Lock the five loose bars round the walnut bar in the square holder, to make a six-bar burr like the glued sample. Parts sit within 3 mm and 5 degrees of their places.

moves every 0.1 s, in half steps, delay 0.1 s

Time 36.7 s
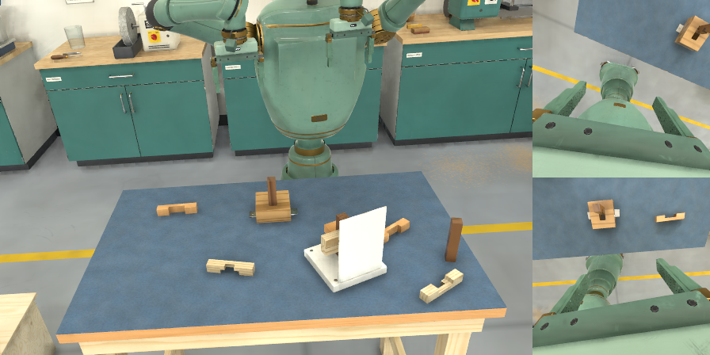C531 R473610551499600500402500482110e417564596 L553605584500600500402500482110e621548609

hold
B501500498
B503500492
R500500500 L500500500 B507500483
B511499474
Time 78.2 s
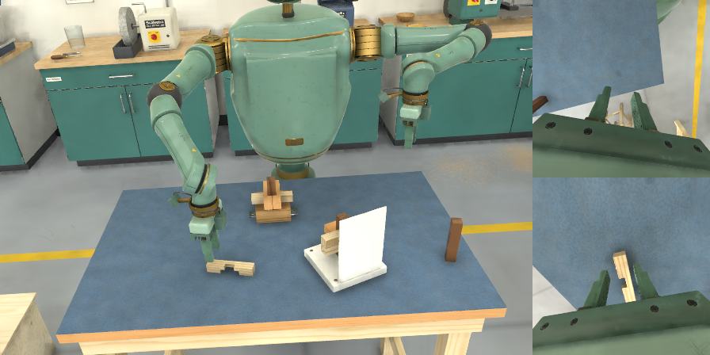C531 R454688467500600500518500598040e426605529 L593655544500600500546500589034e647594591

R500544500
R500528500
R500518500
R500510500
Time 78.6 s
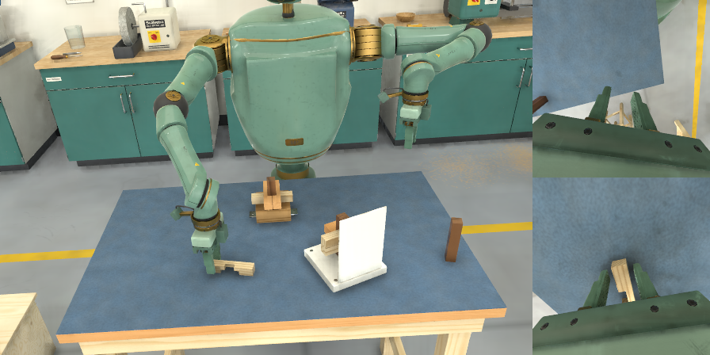C531 R453696468500600500518500598040e429611529 L593655544500600500546500589034e647594591

hold
R500500500
R500500502500500500460
hold
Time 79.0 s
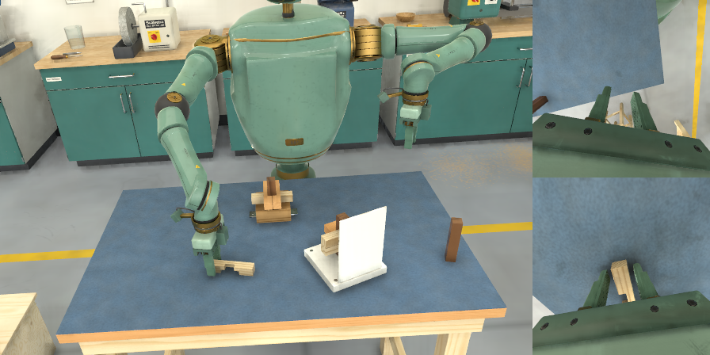C531 R454697467500600500518500598040e429612529 L593655544500600500546500589034e647594591

hold
hold
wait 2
R500476502500504500500
R503450508500510500500
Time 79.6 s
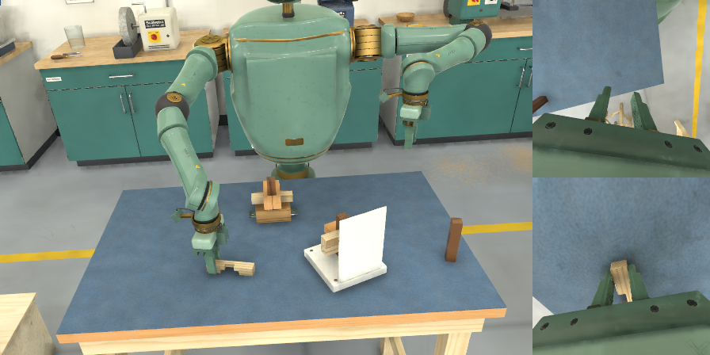C531 R454697468500600500518500598023e429612529 L593655544500600500546500589034e647594591

R518424525500532500500
R533414546500554500500
R546412565502574500500
R555416578502586498500
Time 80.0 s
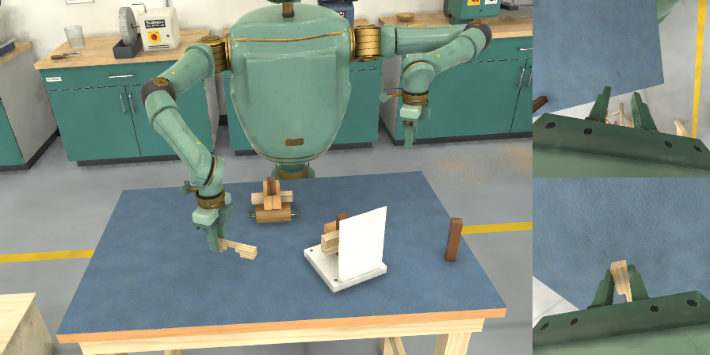C531 R458682474500600499544501590023e422603531 L593655544500600500546500589034e647594591

R560424582502594498500
R560432584504598500500
R558438582504600500500
R559440580502600500500
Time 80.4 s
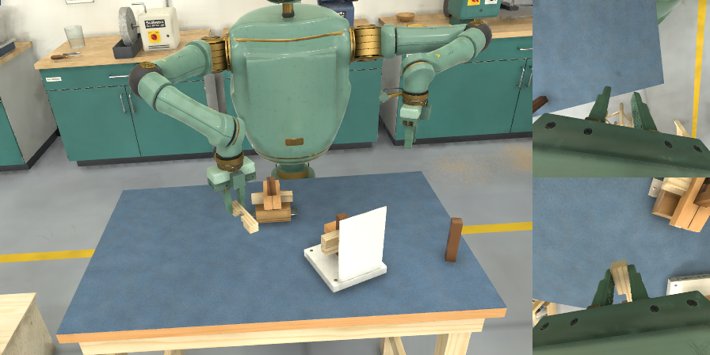C531 R470666490500600499591501542023e415593534 L593655544500600500546500589034e647594591

R559444580502600498500
R559444580502600498500
R559446580502600500500
R560450582502600500500
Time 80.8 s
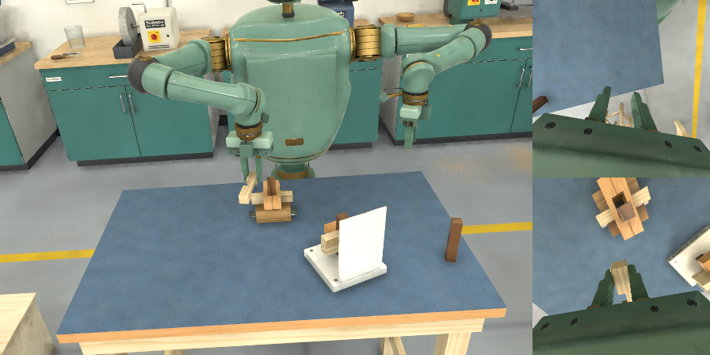C531 R482654506500600499596500472023e415589534 L593655544500600500546500589034e647594591

R564462587502600500500
R566478591502596498500
R560514582502590498500
R551552568502582500500
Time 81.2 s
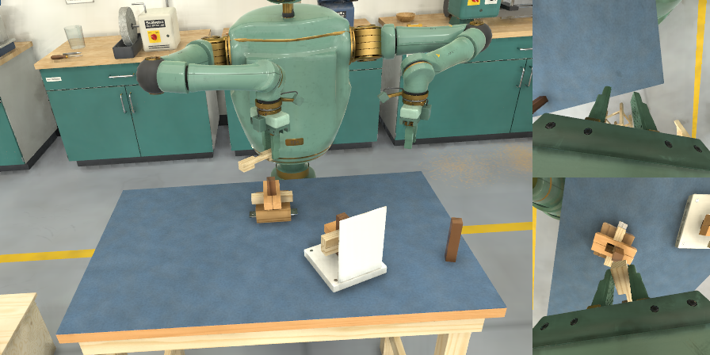C531 R495648524500600499556499417023e422589531 L593655544500600500546500589034e647594591

R537586549502574500500
R522602530500566498500
R509592515500544498500
R504568506500520498500
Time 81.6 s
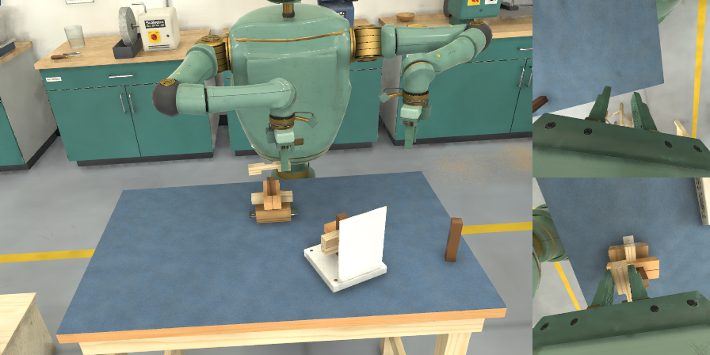C531 R502666533500600500508500400023e429603528 L593655544500600500546500589034e647594591

R500538502500506500500
hold
hold
hold
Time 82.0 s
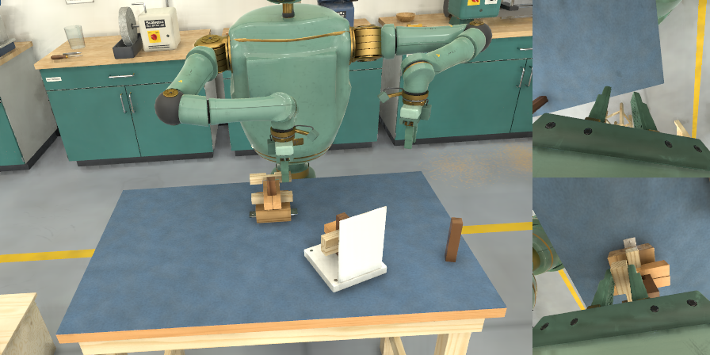C531 R502673533500600500503500400023e430610529 L593655544500600500546500589034e647594591

hold
R500506494
R503514488498500498500
R503518488
R501518490
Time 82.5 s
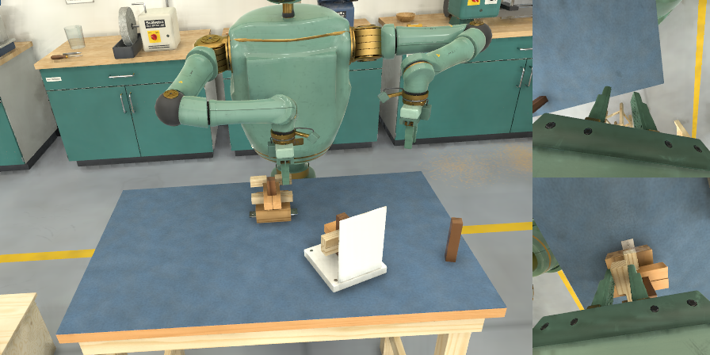C531 R502675531500600500503500400023e430611529 L593655544500600500546500589034e647594591

R500516494
R500514498
R500512500
R500512500
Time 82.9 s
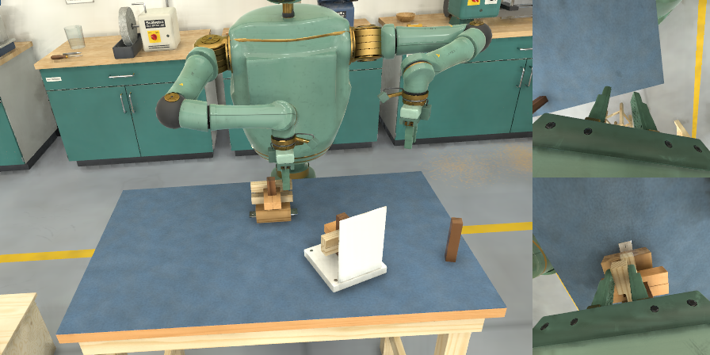C531 R502678530501600500503500400023e430613529 L593655544500600500546500589034e647594591

R500510500
R500506498
R500502494
R501502490
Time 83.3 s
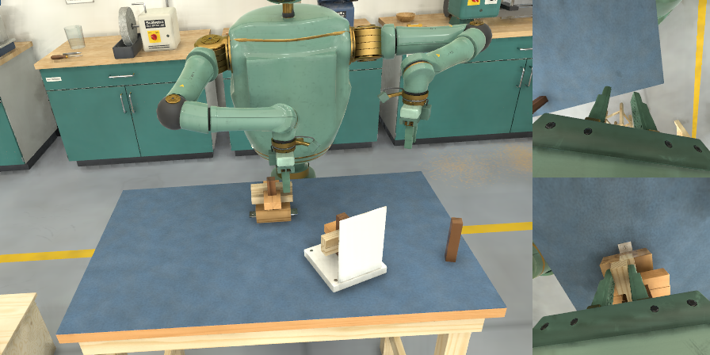C531 R502680530500600500503500400023e430614530 L593655544500600500546500589034e647594591

R501500488
R501500486
R501500488
R501500492
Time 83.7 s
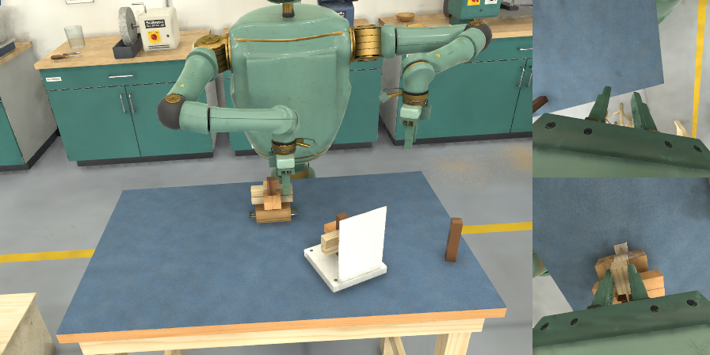C531 R502680527500600500503500400023e431614529 L593655544500600500546500589034e647594591

R500500496
hold
hold
R500500500500500500511 L502500474500490500508
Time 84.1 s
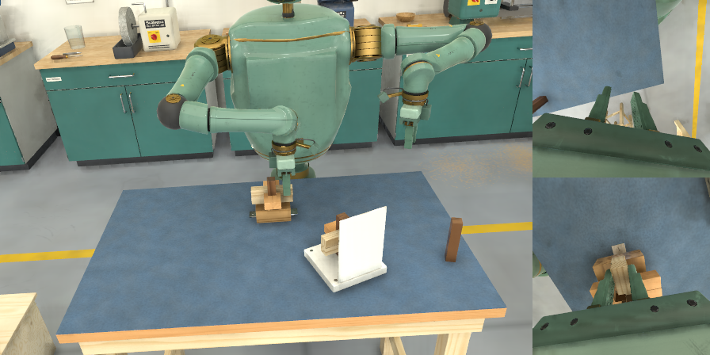C531 R503680526500600500503500400023e431614529 L593655544500600500546500589034e647594591

R500496500 L506502444500474500500
R500476500 L510504410500450500500
R498450500 L514506391500426500500
R496418502500504498500 L514504383498410500500
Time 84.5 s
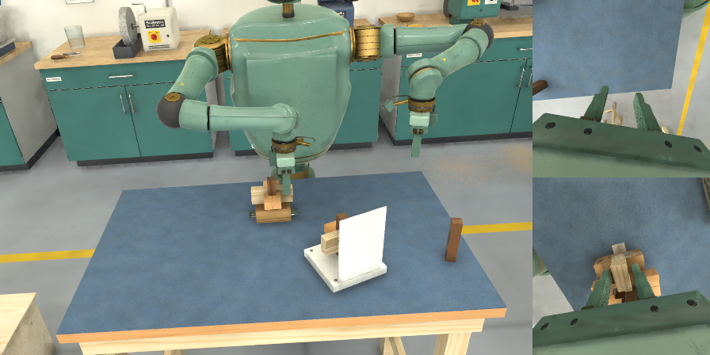C531 R503677526500600500503500400034e431613529 L594656531500600501522499598042e645592584

R490396505500510500500 L512504381496402498500e459476421
R473386508500516500500 L512504383496398498500e451476418
R455388511500518500500 L514504383498396500500
R427408515502520500500 L514506383498396500500
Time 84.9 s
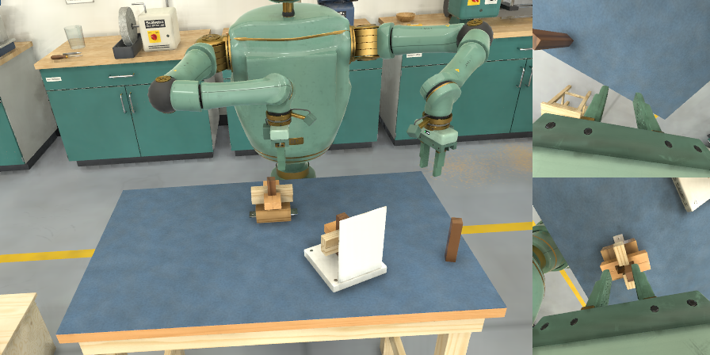C531 R499656527501600499495499400034e427601529 L597657506500600501454499589042e636587567

R405428517502524502500 L514508379496398498500
R388460522502524502500 L512514379496406498500
R380484524500524500500 L512520381496418498500
R376504524502524500500 L511528405496446498500
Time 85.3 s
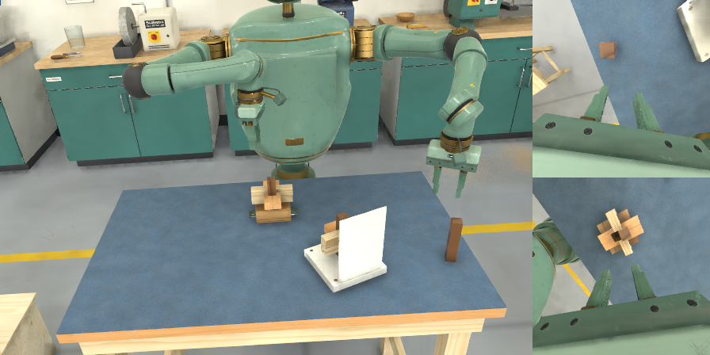C531 R479643530501600499479499402034e410594536 L600660481500600501408499538042e622587550

R376516524502524502500 L506532436496474500500
R378524526502524502500 L504522468496490500500
R380526526500522502500 L503508490
R382532524500520502500
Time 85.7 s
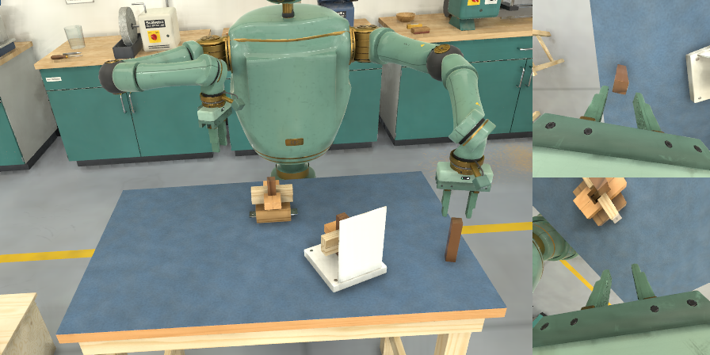C531 R454646535501600499463500407034e388596556 L601665469499600501402499520042e609595540

R390536522502516502500
R415540516502510500500
R443540510
R472526506500502502500
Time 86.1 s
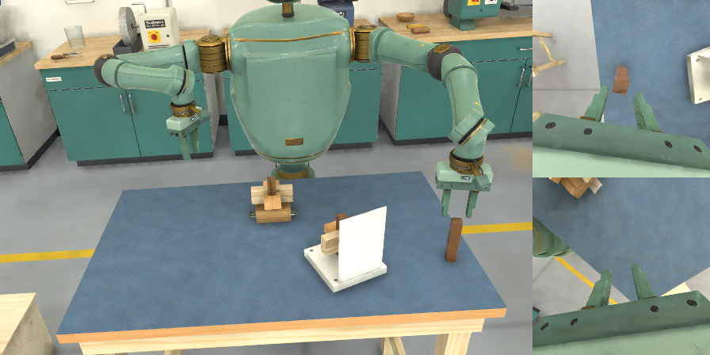C531 R434654538501600500454500411034e375598580 L601665469500600500402500520042e609595540

R490510503
hold
hold
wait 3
L502498500
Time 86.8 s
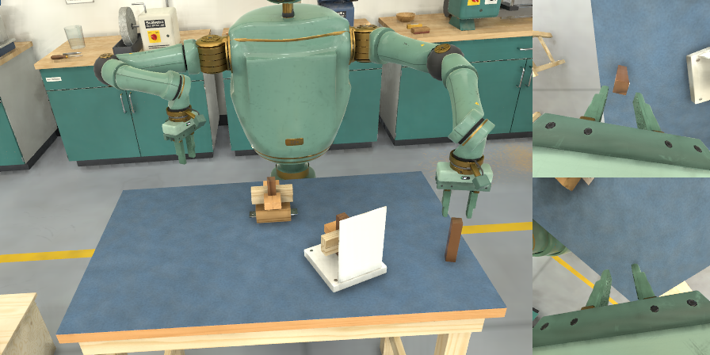C531 R432656539500600500454500411034e374599583 L601665469500600500402500520042e609595540

hold
hold
hold
L500508496
L501516492
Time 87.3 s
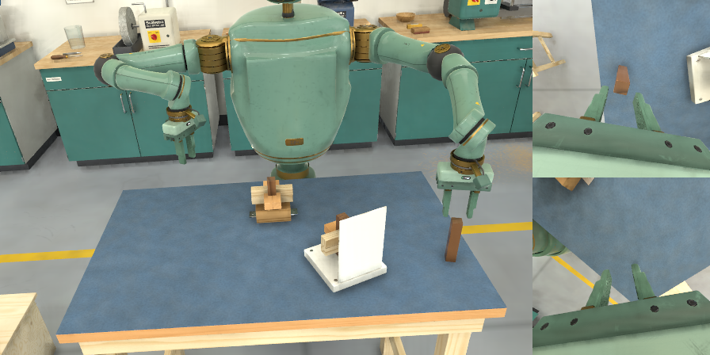C531 R432656539500600500454500411034e374599583 L601665469500600500402500520042e609595540

L501520492
L498520494
L500526498
L500532500
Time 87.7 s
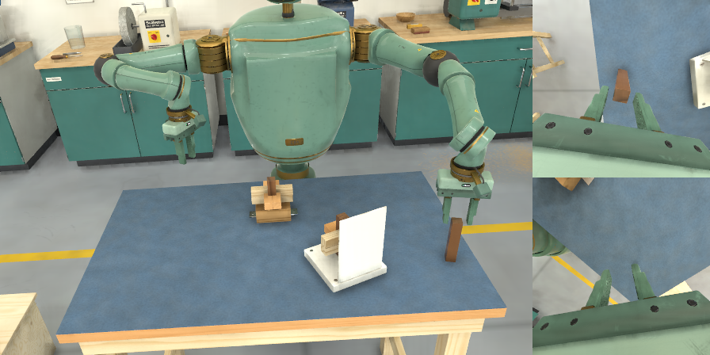C531 R432656539500600500454500411034e374599583 L601669468500600500402500520042e606598538

L500526500
L500518502
L500510502
L500506502
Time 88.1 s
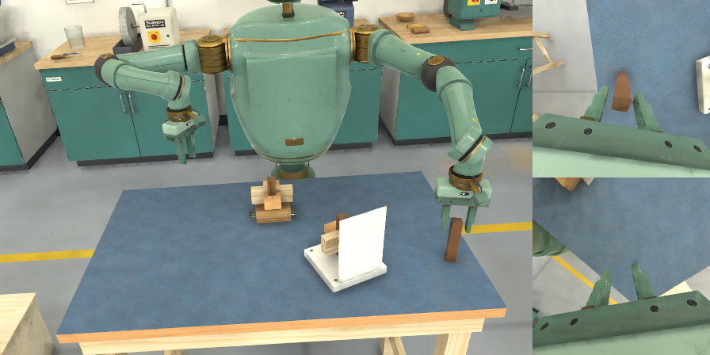C531 R432656539500600500454500411034e374599583 L601674468500600500402500520042e605601538

hold
hold
L500498500500502500460
L500498500500502500460
L500500500500500500462
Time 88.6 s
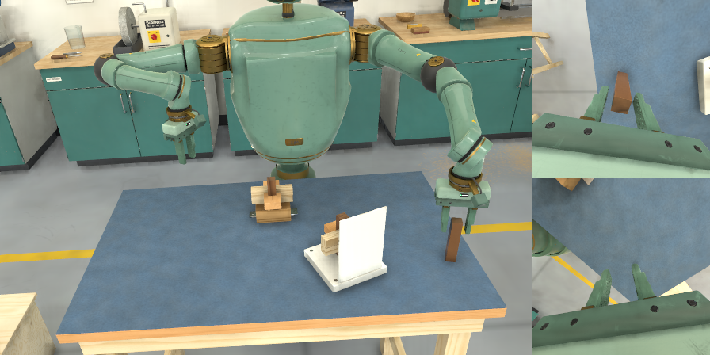C531 R432656539500600500454500411034e374599583 L601675468500600500402500520038e605602538

hold
hold
hold
L498474504e506476498
L491448507
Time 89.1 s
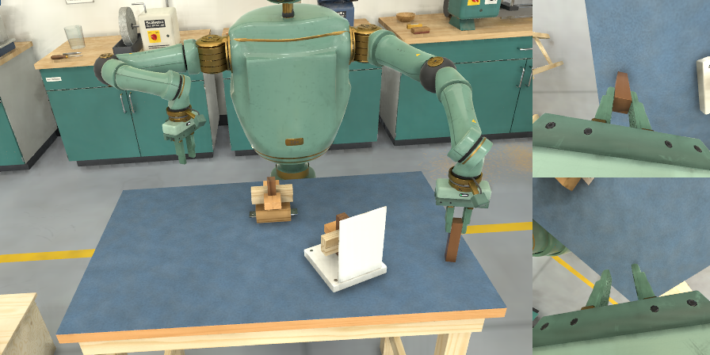C531 R432656539500600500454500411034e374599583 L601675467500600500402500520023e604602538

L464424522500498500500
L433420541500496500500
L410426554500494500500
L398438561502494500500e507430517
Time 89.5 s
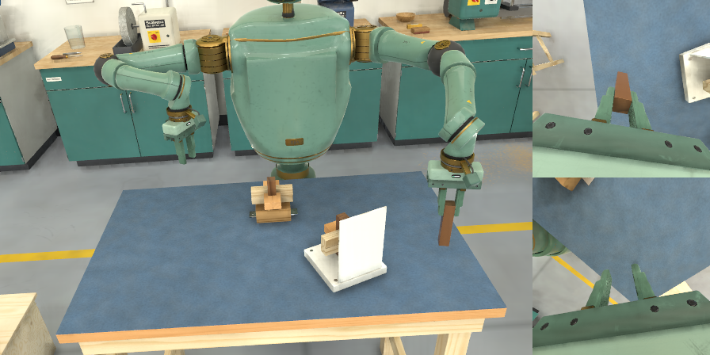C531 R432656539500600500454500411034e374599583 L594662472500600499402501519023e610590541

L391448565502494502500e497438510
L387454566502494502500e485444507
L387458568502492502500
L385458568500492500500
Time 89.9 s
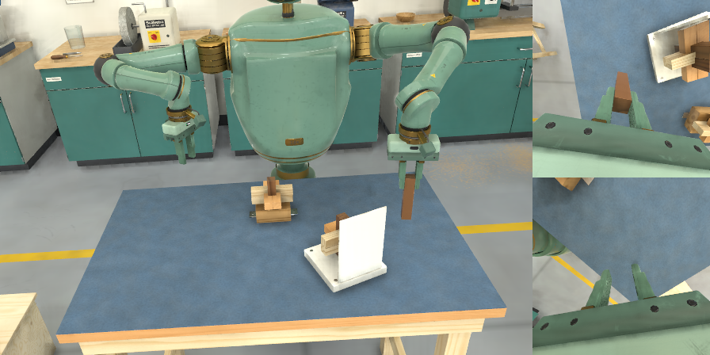C531 R431656539500600500454500411034e374599583 L572651485500600499401500515023e610577544

L385458568500492500500
L385458568500494502500
L385460568502494502500
L383460568500492502500
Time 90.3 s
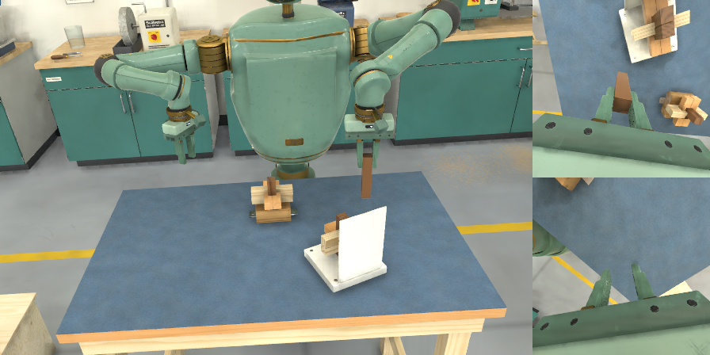C531 R431656539500600500454500411034e374599583 L549642499501600499400501509023e603567544

L383460568500492502500
L385460568500492500500
L385460568500494500500
L385466568500494502500e407458512
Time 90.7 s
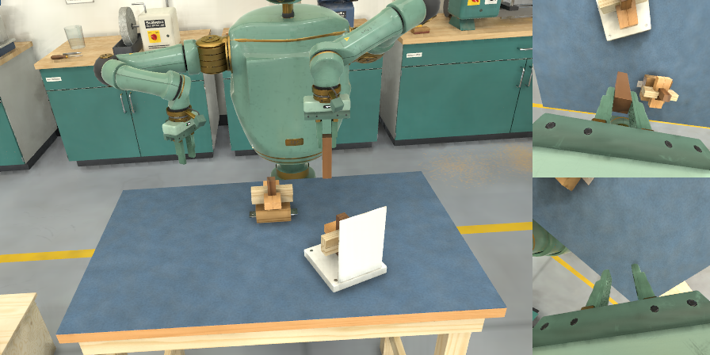C531 R432656539500600500454500411034e374599583 L526634513501600499400501504023e587557543

L383484570500494502500
L385506568500494502500
L402540557500496502500
L427570545500496502500e429536485
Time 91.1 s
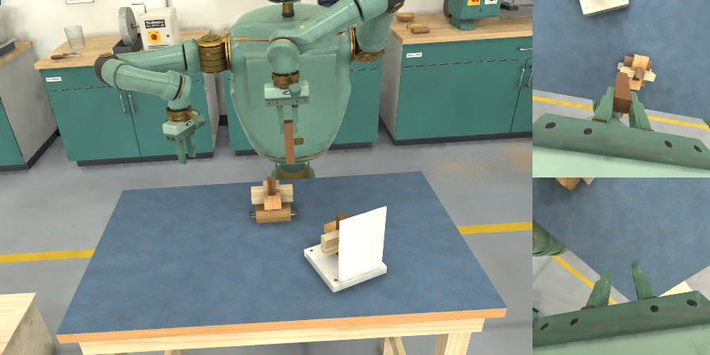C531 R432656539500600500454500411034e374599583 L502631527501600499400501499023e567551545

L458578527e458550475
L479568513
L494540504
hold
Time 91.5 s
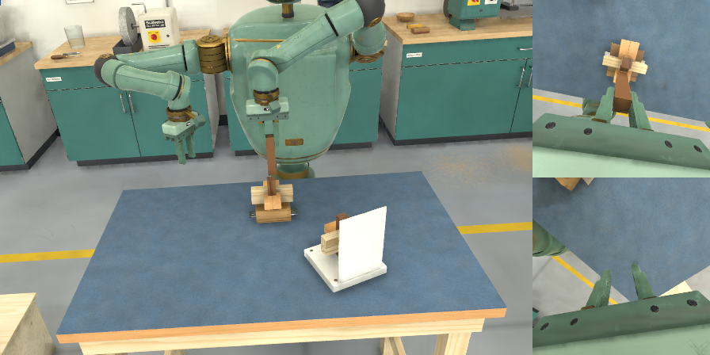C531 R431656539500600500454500411034e374599583 L492645533501600499400501497023e556559542

L500500500
hold
hold
L498502494500498500500
